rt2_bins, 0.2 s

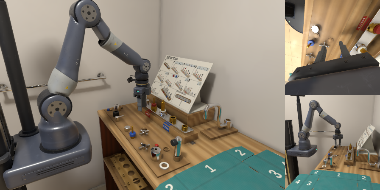R 472 34 131, 0 0 -100, 79 61 0, 44. Base. Camera 51 -730 510, 46 82 -34, 87 -49 -1

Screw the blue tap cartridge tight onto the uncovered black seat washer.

0 105 112 128 128 128 187 153 128 128 128
